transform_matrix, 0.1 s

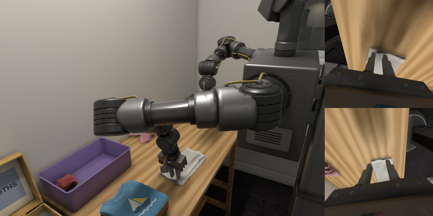R 400 -191 156, 0 21 -98, -100 0 0, 39. L 375 154 49, 0 -22 -98, 100 -1 0, 20. Base. Camera -9 794 662, 52 -77 -37, -83 -55 -4
right matrix: -0.002 -1.000 -0.001 0.400 -0.978 0.002 0.211 -0.191 -0.211 0.001 -0.978 0.156; gripper: 0.039
left matrix: 0.010 1.000 -0.002 0.375 0.975 -0.010 -0.222 0.154 -0.222 0.001 -0.975 0.049; gripper: 0.020
base: 0.000 0.000 0.000

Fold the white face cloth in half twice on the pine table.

right matrix: -0.002 -1.000 0.000 0.399 -0.978 0.002 0.211 -0.191 -0.211 0.001 -0.978 0.156
left matrix: 0.014 1.000 -0.004 0.374 0.996 -0.014 -0.086 0.144 -0.086 -0.003 -0.996 0.046; gripper: 0.019
